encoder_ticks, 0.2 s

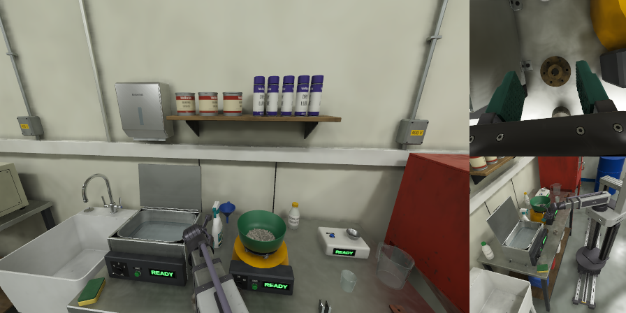R joints 19 46 46 -20 -60 -143, 583 -242 192, 37 -45 -81, -77 -63 0, 62. Torso joints 750. Base. Camera 22 105 798, 69 -66 -28, -69 -72 0
2264,46,46,1815,1363,423,62,750,0,0,2048

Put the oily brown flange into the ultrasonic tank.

2265,47,47,1821,1358,419,62,722,0,0,2048
